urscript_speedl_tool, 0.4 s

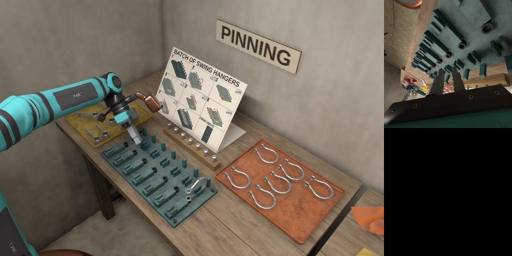R -202 798 839, 44 81 -39, -7 46 89, 20. Base. Camera 900, 0 66 75, 100 0 0

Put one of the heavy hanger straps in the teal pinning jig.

speedl(in_tool([0.155, 0.189, -0.111, -0.60, 0.81, 0.43]), a=5)
rq_move(209)
set_base([0.000, 0.000, 0.000])
